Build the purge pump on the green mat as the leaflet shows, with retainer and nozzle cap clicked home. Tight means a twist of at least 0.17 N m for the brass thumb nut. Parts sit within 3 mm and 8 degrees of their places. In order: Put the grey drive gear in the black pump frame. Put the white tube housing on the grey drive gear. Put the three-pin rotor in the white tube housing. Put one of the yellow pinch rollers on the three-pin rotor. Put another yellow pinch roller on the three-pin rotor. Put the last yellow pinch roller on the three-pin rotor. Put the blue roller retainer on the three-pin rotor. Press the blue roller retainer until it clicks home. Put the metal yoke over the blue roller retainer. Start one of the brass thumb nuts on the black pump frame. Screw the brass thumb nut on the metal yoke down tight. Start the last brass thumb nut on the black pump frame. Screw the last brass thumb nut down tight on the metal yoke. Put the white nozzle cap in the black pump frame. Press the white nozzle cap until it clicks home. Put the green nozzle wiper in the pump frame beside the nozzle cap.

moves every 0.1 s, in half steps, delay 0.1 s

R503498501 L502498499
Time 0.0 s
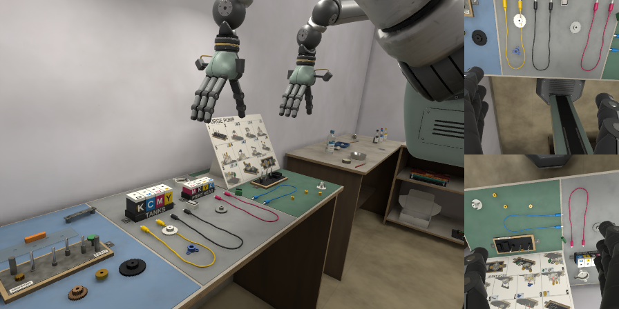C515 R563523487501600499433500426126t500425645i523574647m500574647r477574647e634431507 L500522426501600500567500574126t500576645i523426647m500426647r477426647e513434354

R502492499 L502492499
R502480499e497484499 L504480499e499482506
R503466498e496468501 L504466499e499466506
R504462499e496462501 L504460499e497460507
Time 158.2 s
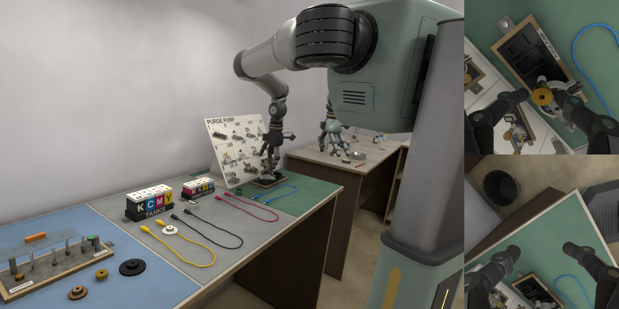C515 R619572556500600500534500406050t500465645i523603629m500533647r477601631e683464542 L554586541501600500517500401029t500524645i523399631m500477647r477398629e517488483

hold
L498498496500506500500t500498500i500498498m500502500
L498498496500510500500t500495500m500505500
L498498496500516500500t500495500
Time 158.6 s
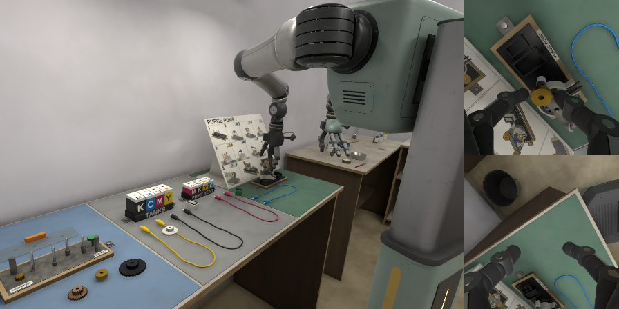C515 R619571556500600500534500406050t500465645i523603629m500533647r477601631e683464542 L554586541501600500516500401029t500524645i523399631m500477647r477398629e517488483

L500498497500526500500t500499500m500501500e506490502
L500498497502558501500t500497499i500499499m500506498r500501501
L500498497502588501500t500495498i500502502m500510497r500504503
L498498496502600501500t500494498i500506505r500506505e511472509
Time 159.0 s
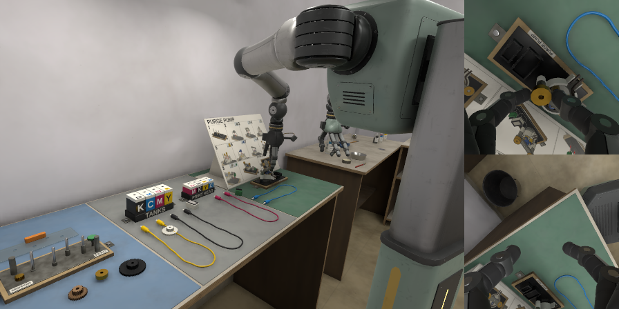C515 R619571556500600500534500406050t500465645i523603629m500533647r477601631e683464542 L554586541501600500481501402022t500520645i523400632m500481646r477398629e518484484

L498498496502604501500t500494498i500507506m500510497r500506505
L497496498502606501500t500494498i500507505r500506505
L498496496502606501500i500505504r500507505e514468508
L498498496502604501500i500504503r500507504
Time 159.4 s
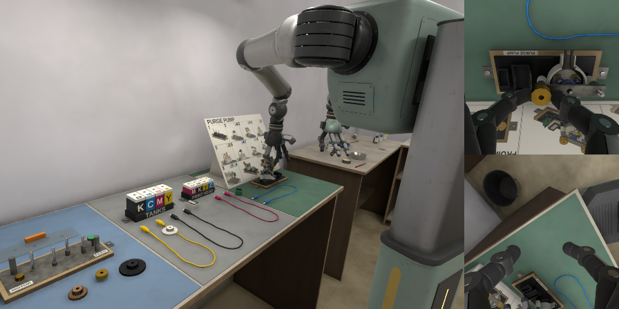C515 R619571556500600500534500406050t500465645i523603629m500533647r477601631e683464542 L554586541501600500423501436020t500520644i523407637m500482646r477405635e519479484

L497496498500604503500i500505503r500507504
L498496496500604503500i500502501r500507504e514486505
L498498496502604501500e507502500
L497498498502604501500i500503501r500505503e502504501
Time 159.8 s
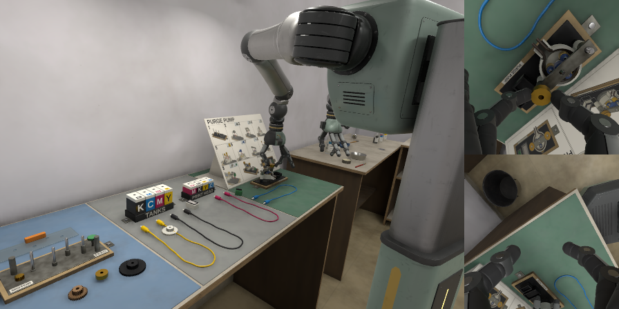C515 R619571556500600500534500406050t500465645i523603629m500533647r477601631e683464542 L554586541501600500401501510020t500519644i523413641m500482647r477413640e522473485

L498496496502604501500i500504502r500505503e504500501
L498496496502606501500i500505503r500505503e504500501
L500496497500604503500i500505503r500505503e505504504
L500498497500606503500e506504505
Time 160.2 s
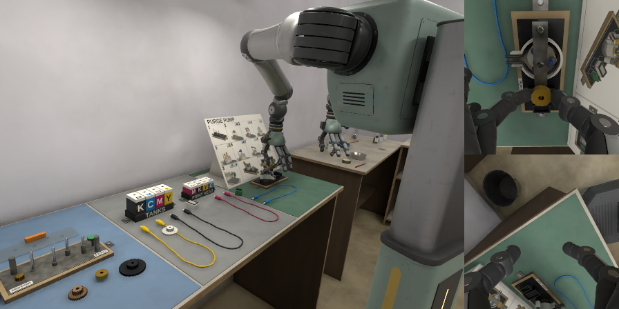C515 R619572556500600500534500406050t500465645i523603629m500533647r477601631e683465542 L554586541501600500437500578020t500519644i523416642m500482647r477419643e522473485

L498498496502606501500e506498502
L498496496502606501500e504500501
L498496496502604501500e502502501
L500498497502606501500e500502503
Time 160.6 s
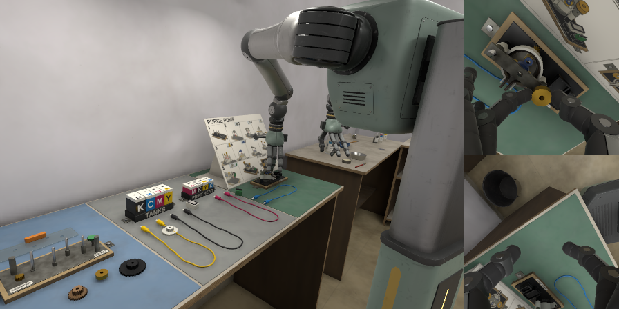C515 R619572556500600500534500406050t500465645i523603629m500533647r477601631e683465542 L554586541501600500511500599020t500520645i523419644m500482646r477422645e522473485

L500498497502604501500e506502502
L498496496502606501500e504500501
L498496496502606501500e500506500
L498498496502606501500e500508500
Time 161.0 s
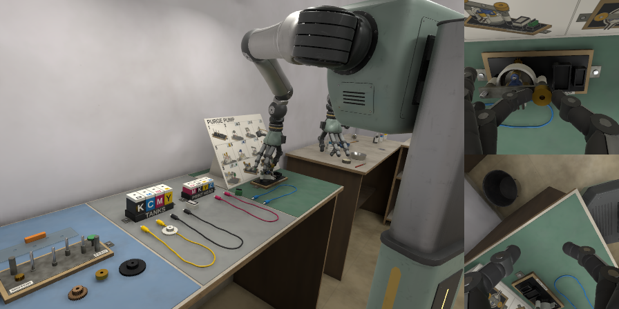C515 R619572556500600500534500406050t500465645i523603629m500533647r477601631e683465542 L554586541501600500579499562020t500520645i523420645m500483646r477422645e522473485

L500498497502598501500
L498496496502560501500
L498496496500520500500
hold
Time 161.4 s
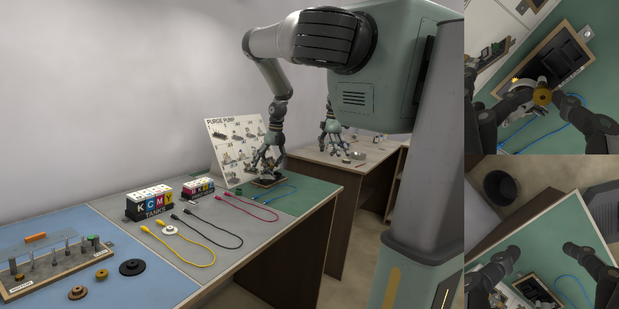C515 R619571556500600500534500406050t500465645i523603629m500533647r477601631e683464542 L554586541501600501600499500020t500521645i523420645m500483646r477422645e523471485

hold
L498496496500494500500t500495498m500505498
L498496496500484500500t500498499m500502499
L500498497501448498500t500501500m500499500
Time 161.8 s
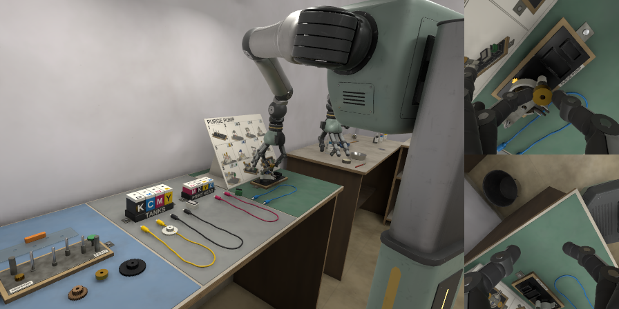C515 R619571556500600500534500406050t500465645i523603629m500533647r477601631e683464542 L554586541501600500600499501020t500521645i523420645m500483646r477422645e523472485

L500498497501412498500
L499498494498398499500t500501500m500499500
L501498496498394499500t500501500
L501498498498394499500t500502500m500498500
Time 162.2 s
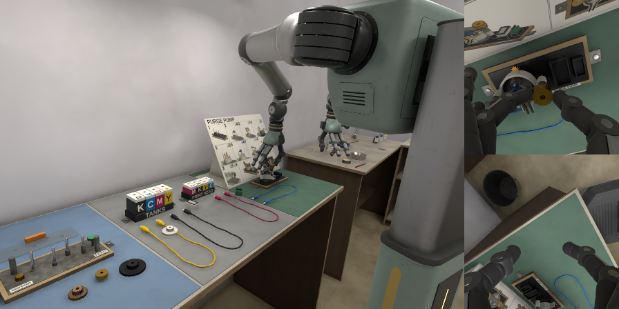C515 R619571556500600500534500406050t500465645i523603629m500533647r477601631e683464542 L554586541501600501584499554023t500522645i523420645m500481646r477422645e520476485

L500500497500394497500t500502500
L501500496500394497500t500501500
L501498496498394499500i500495497m500498500r500494497
L500498497498394499500i500488493r500486492e506516502
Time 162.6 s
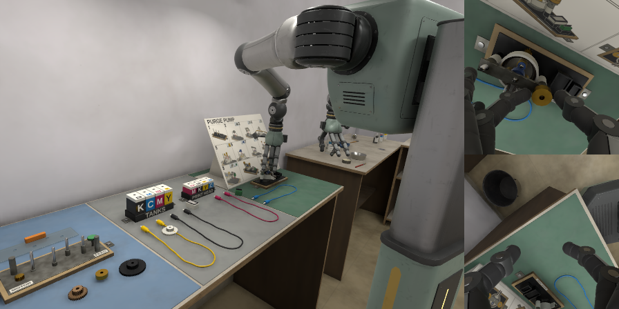C515 R619572556500600500534500406050t500465645i523603629m500533647r477601631e683465542 L554586541501600500509499600027t500524645i523419645m500480646r477422645e517485483

L500498497500394500500i500484489r500485491e508502503
L500498497500392500500i500485489m500499500r500487491e506502502
L501498496500392497500i500490492r500488491e503502502
L498498496500394497500i500493495e503504502
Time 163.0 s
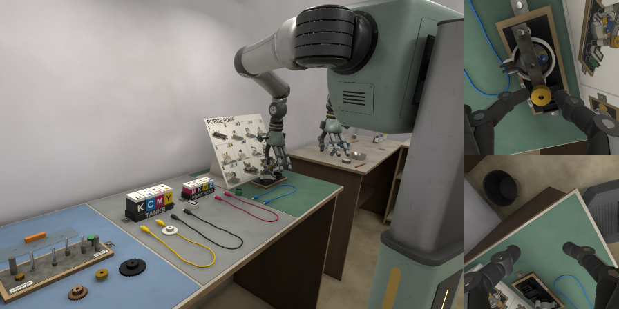C515 R619572556500600500534500406050t500465645i523603629m500533647r477601631e683465542 L554586541501600501435500576029t500524645i523403634m500478647r477406636e517486483

L500498497498394499500i500496497r500494495e507500500
L500498497498394499500e507498500
L500498497498394499500e508504503
L500498497498394499500r500499499e504504498
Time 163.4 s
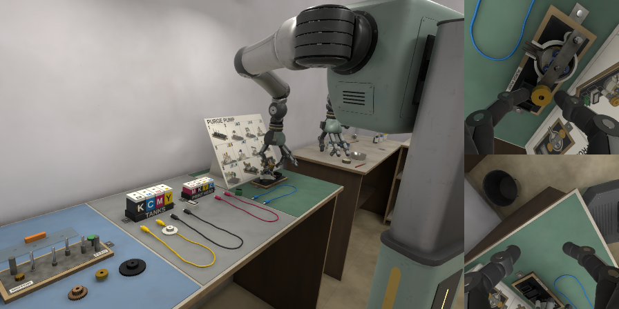C515 R619572556500600500534500406050t500465645i523603629m500533647r477601631e683464542 L554586541501600500401501515029t500524645i523398629m500478647r477399630e518486483

L500498497500394497500e503502502
L498498496501394498500e500504500
L498498496498392499500e504502501
L501498496498394499500e506498499
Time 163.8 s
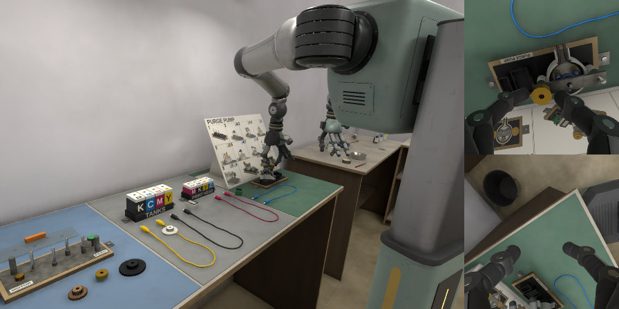C515 R619571556500600500534500406050t500465645i523603629m500533647r477601631e683464542 L554586541501600501427501431029t500524645i523398629m500478647r477398629e517486483

L500498497498394499500e504502498
L500498497500392497500e503498502
L500498497500402497500
L498498496500440500500
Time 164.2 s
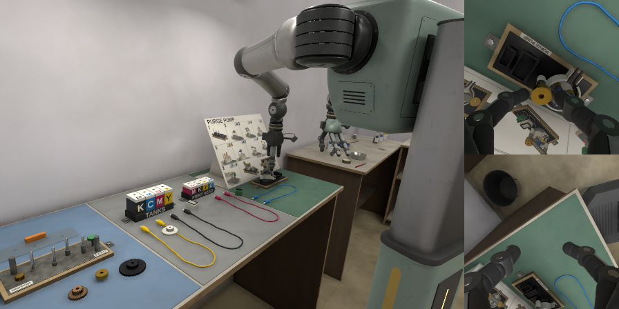C515 R619571556500600500534500406050t500465645i523603629m500533647r477601631e683464542 L554586541502600500490500401029t500524645i523398629m500478647r477398629e517486483

L499500494500478500500
L500498497
hold
L500498497500502500500t500498500m500502500
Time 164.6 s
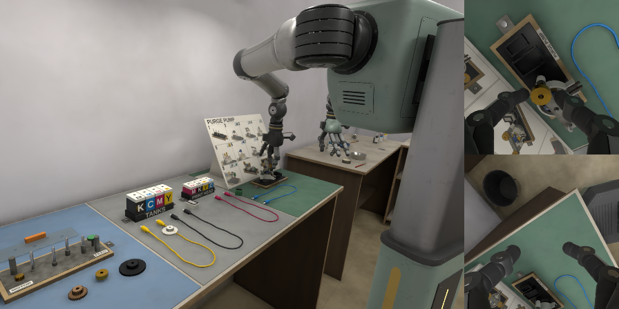C515 R619571556500600500534500406050t500465645i523603629m500533647r477601631e683464542 L554586541501600500518500402029t500524645i523398629m500478647r477398629e517487483

L500498497500506500500t500495500m500505500
L500498497500510500500t500495500
L500498497502516501500t500498500m500502500
L500498497502526501500t500496499i500501501m500506498r500502502
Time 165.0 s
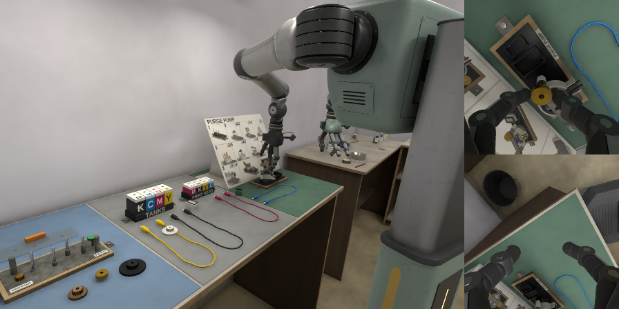C515 R619571556500600500534500406050t500465645i523603629m500533647r477601631e683464542 L554586541501600500513500401023t500521645i523398629m500481647r477398629e517487483

L500498497502558501500t500494498i500505505m500510497r500505504
L500498497500588500500i500508506m500509497r500506505e512472507
L500498497502602501500t500493498i500507506m500509497r500506505
L500496497502606501500i500506505r500506505
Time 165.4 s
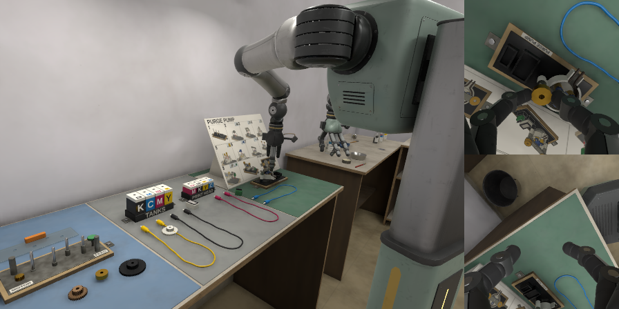C515 R619572556500600500534500406050t500465645i523603629m500533647r477601631e683464542 L554586541501600500472501404020t500520645i523402634m500482646r477402632e518484484

L498496496502604501500i500507505r500507505
L498496496502604501500i500505504r500507504e515470507
L498498496500604503500i500503502m500510497r500507504
L500498497500604503500i500503502r500507504
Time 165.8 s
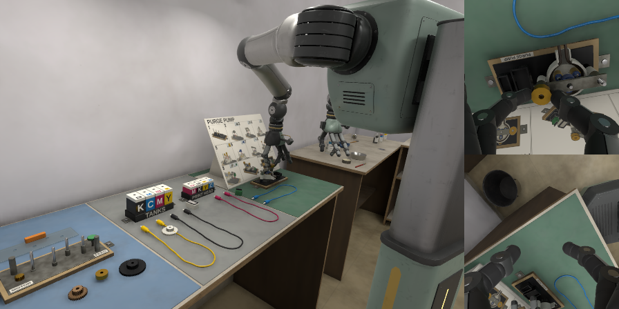C515 R619571556500600500534500406050t500465645i523603629m500533647r477601631e683464542 L554586541501600500412501453020t500519645i523410639m500482646r477410638e520477485

L500496497502604501500r500506504e509486505
L498496496502604501500r500506503e499500502
L498496496502604501500r500507503e500506500
L498498496502606501500e504502501
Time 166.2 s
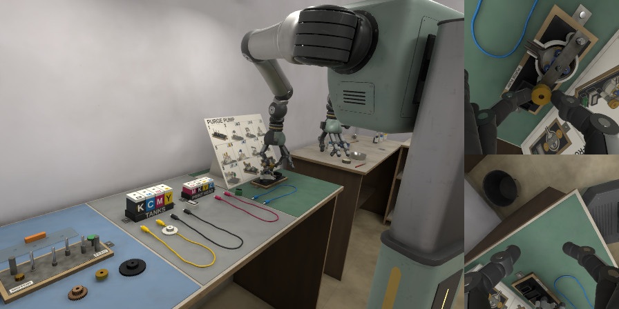C515 R619572556500600500534500406050t500465645i523603629m500533647r477601631e683464542 L554586541501600501408501539020t500519645i523412641m500482647r477418643e522474485

L498498496500604503500e508502503
L498496496500604503500e505502504
L498496496502604501500e500506500
L497498498502604501500e504504501
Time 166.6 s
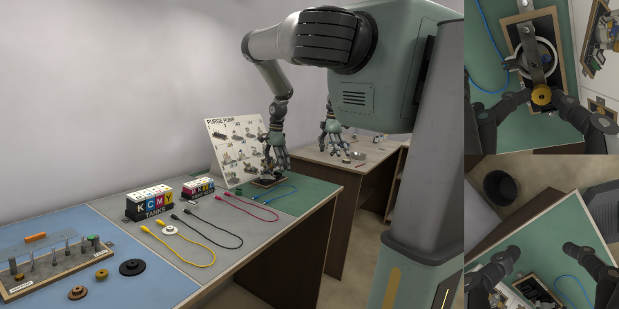C515 R619571556500600500534500406050t500465645i523603629m500533647r477601631e683464542 L554586541501600500463500593020t500520645i523413641m500482647r477422644e522474485

L497498498502604501500e506500502
L498496496502606501500e503496502
L498496496502604501500e499502502
L497498498502604501500e502506501
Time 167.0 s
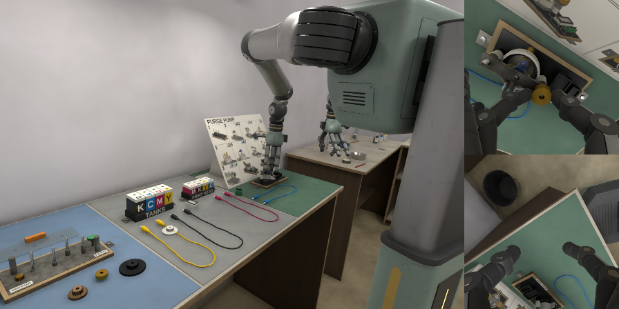C515 R619571556500600500534500406050t500465645i523603629m500533647r477601631e683464542 L554586541501600500531499595020t500520645i523413641m500482646r477422644e522473485

L497498498502604501500e503500502
L498496499503606502500e506498502
L498496499503604502500e504502501
L498496499502596501500e504504501
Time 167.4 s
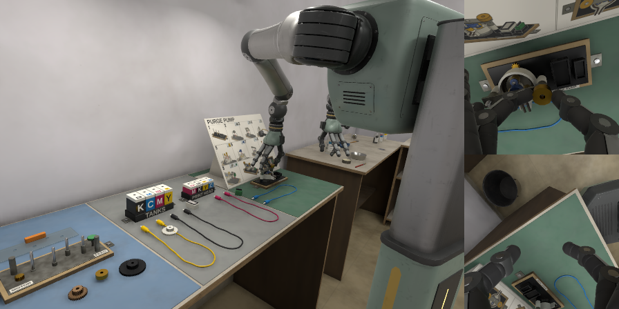C515 R619572556500600500534500406050t500465645i523603629m500533647r477601631e683464542 L554586541501600500590499545020t500520645i523413641m500483646r477422644e522473485

L500496497500560500500
L500498497500522500500
hold
hold
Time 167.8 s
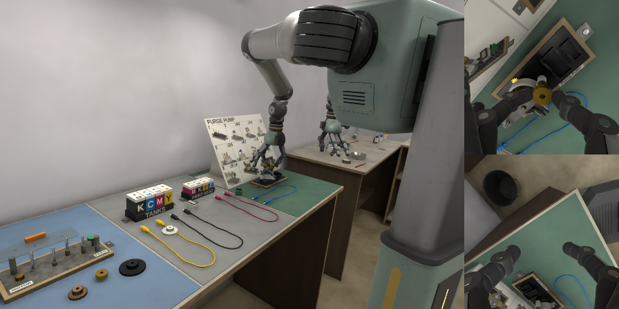C515 R619572556500600500534500406050t500465645i523603629m500533647r477601631e683464542 L554586541501600500600499499020t500520645i523413641m500483646r477422644e522473485

L500496497501494498500t500494498m500506498
L500496497501484498500t500498499m500502499
L500498497500448500500t500501500m500499500
L500498497498412499500
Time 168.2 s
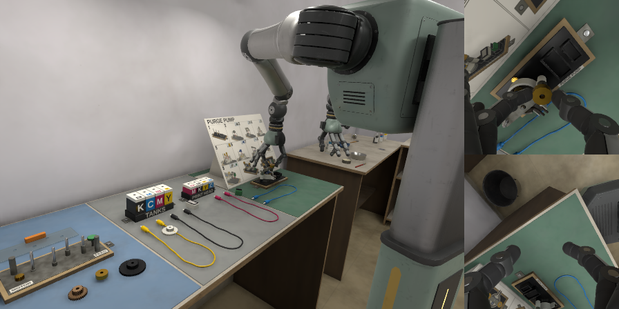C515 R619572556500600500534500406050t500465645i523603629m500533647r477601631e683464542 L554586541501600501600499505021t500520645i523413641m500482647r477422644e522473485

L500498497498398499500t500501500
L501498496500396497500t500501500m500499500
L501498496500394497500t500503500i500498499m500497500r500497499
L499500494498394499500m500497500
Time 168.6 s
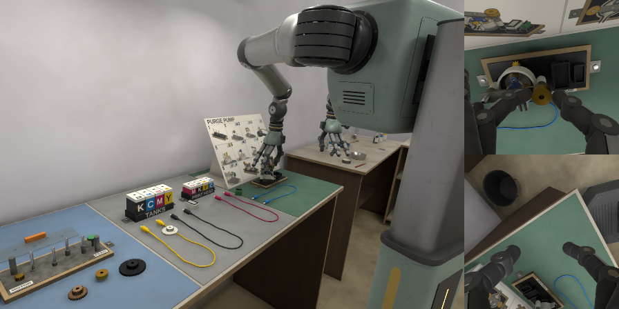C515 R619572556500600500534500406050t500465645i523603629m500533647r477601631e683464542 L554586541501600501565498576024t500522645i523413641m500480647r477422644e518481484

L500500497498394499500
L500498497498394499500i500494496r500489494
L500498497498394499500r500484490e506512502
L500498497500394500500i500490492r500484490e508494503
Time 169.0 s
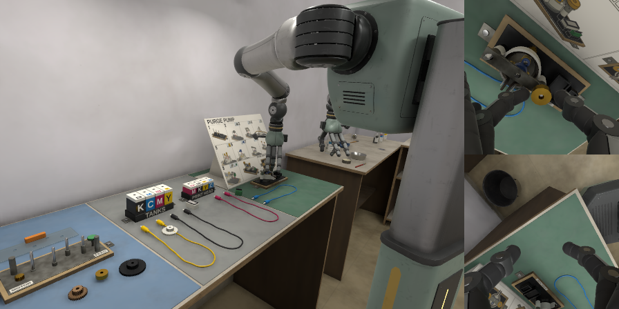C515 R619572556500600500534500406050t500465645i523603629m500533647r477601631e683464542 L554586541501600500500500600029t500524645i523410639m500478647r477417642e517486483

L501498496500396500500r500489492e506498502
L499498494498394499500i500493494r500493495e506502502
L498498496500394497500i500493494e503502502
L500498497500394497500i500496496r500497497e505500504
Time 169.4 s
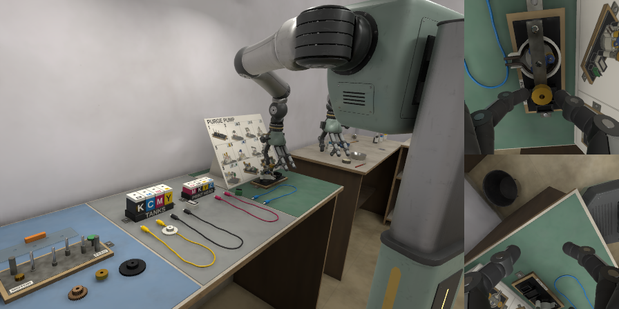C515 R619571556500600500534500406050t500465645i523603629m500533647r477601631e683464542 L554586541501600500428500570029t500525645i523403634m500478647r477400632e518486483

L500498497498394499500i500496496e507498500
L500498497498394499500i500498498e509502505
L500498497498394499500e504506498
L498498496500394497500e500502500
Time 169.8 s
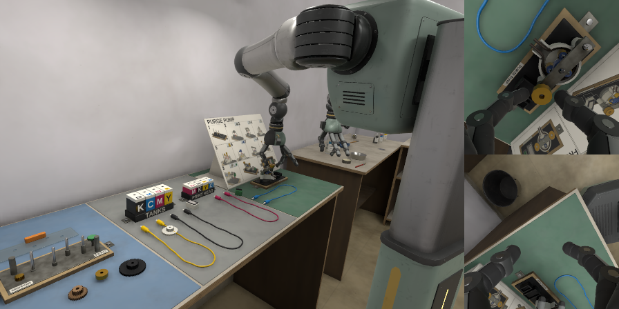C515 R619571556500600500534500406050t500465645i523603629m500533647r477601631e683464542 L554586541501600500400501497029t500525645i523398630m500478647r477398629e518486483

L498498496501394498500e502502504
L498498496498394499500e504504501
L500498497498396499500e509502505
L501498498498400499500e507504500
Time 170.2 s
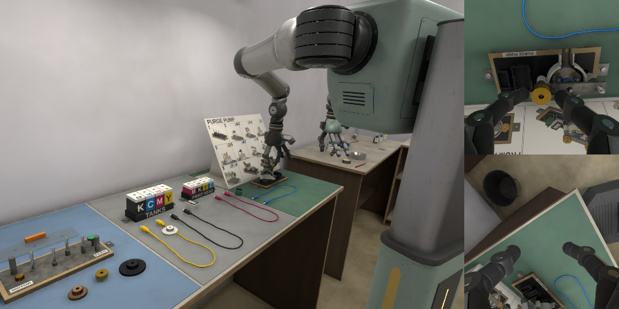C515 R619572556500600500534500406050t500465645i523603629m500533647r477601631e683465542 L554586541501600500433501426029t500525645i523397629m500478647r477398629e517486483

L501498496501438498500
L498498496501478498500
hold
hold
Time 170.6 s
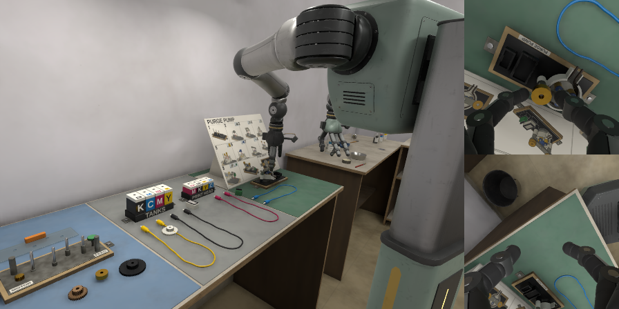C515 R619572556500600500534500406050t500465645i523603629m500533647r477601631e683464542 L554586541501600500474501403029t500525645i523397629m500478647r477398629e517487483

hold
hold
L500498497500504500500t500495500m500504500
L501498496500510500500t500497499m500503499
L501498496502516501500t500494498i500503503m500508498r500503502
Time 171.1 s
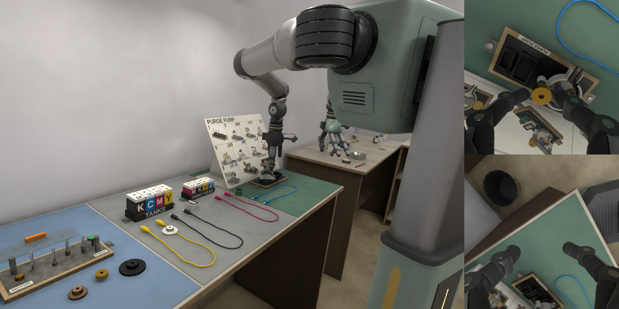C515 R619572556500600500534500406050t500465645i523603629m500533647r477601631e683464542 L554586541502600500473501404028t500524645i523397629m500478647r477398629e517487483

L500498497502528501500t500497500i500500501m500503500r500499500
L500498497500558500500t500498500m500502500r500499500
L500498497500588500500t500496499i500501501m500507498r500502502
L498498496502600501500t500494498i500506505m500509497r500506505e513470510
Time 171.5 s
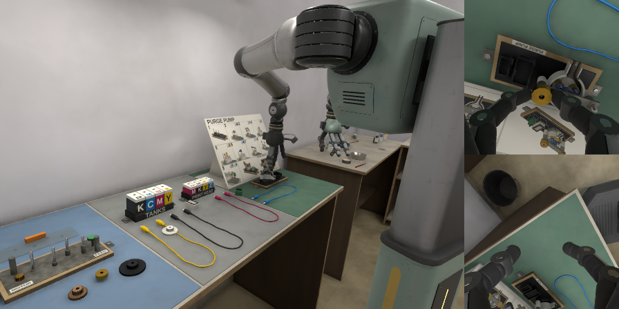C515 R619571556500600500534500406050t500465645i523603629m500533647r477601631e683464542 L554586541501600500449501414022t500521645i523398630m500481647r477397629e518485483

L498498496503602502500i500508507r500509507
L498496496502604501500t500493498m500510497r500506505
L500496497500604503500i500507505r500504503
L498498499500604503500e523468510
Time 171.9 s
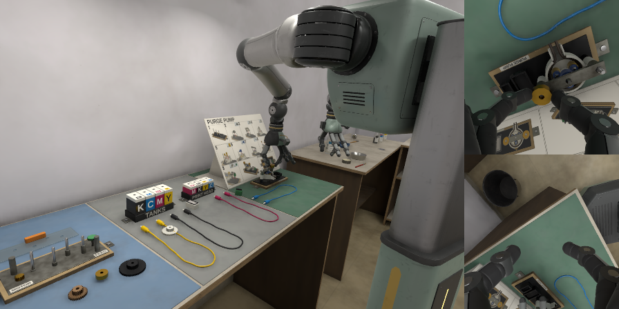C515 R619571556500600500534500406050t500465645i523603629m500533647r477601631e683465542 L554586541501600500401501483020t500520645i523407637m500482646r477409639e520477485

L498496496502604501500i500503502e515478504
L498496496502604501500
L498498499502602501500e505498504
L500498497502602501500e502508501
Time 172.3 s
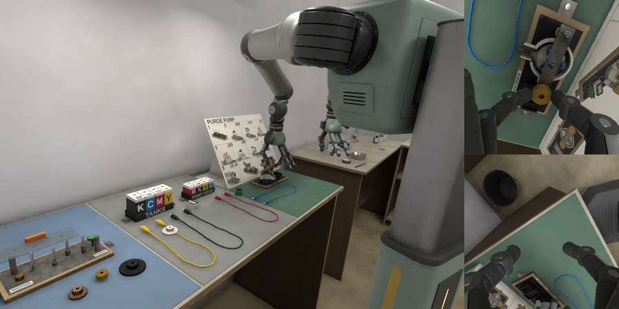C515 R619571556500600500534500406050t500465645i523603629m500533647r477601631e683464542 L554586541501600500419501558020t500520645i523413642m500482647r477410639e522473485

L500498497502604501500e502506501
L500496497502604501500r500501501e504502501
L500496497502604501500e504502501
L500498497502604501500e504504501
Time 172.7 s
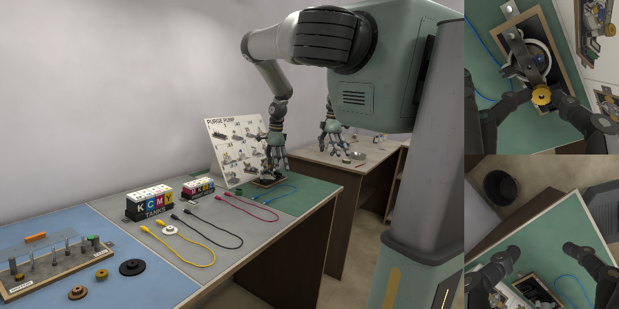C515 R619572556500600500534500406050t500465645i523603629m500533647r477601631e683465542 L554586541501600500483500599020t500520645i523413642m500482647r477411640e522473485

L498498496502604501500e502504501
L500496497502604501500e503500502
L500498497502604501500e506502502
L501498496502604501500e504504501
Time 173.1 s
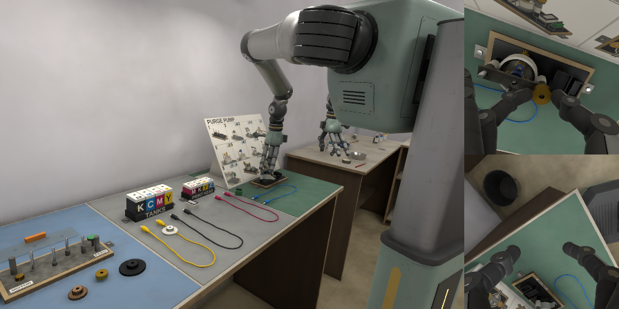C515 R619571556500600500534500406050t500465645i523603629m500533647r477601631e683464542 L554586541501600500550499587020t500520645i523413642m500482647r477412641e522473485

L501498496502604501500e502506501
L498498496502604501500e504502501
L498498496502598501500e504502501
L498498499502560501500
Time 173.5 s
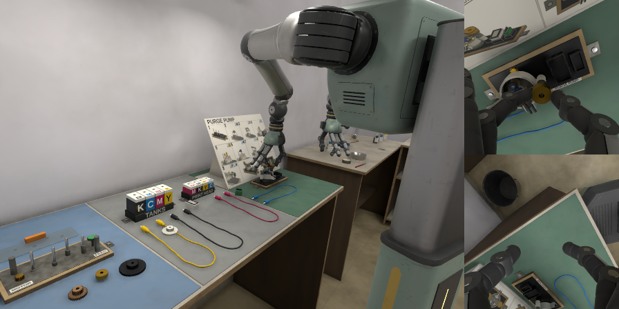C515 R619571556500600500534500406050t500465645i523603629m500533647r477601631e683464542 L555586540501600500597499526020t500520645i523413642m500482647r477412641e522473485

L500498497500522500500
hold
hold
L500498497500494500500t500495498i500498499m500507497
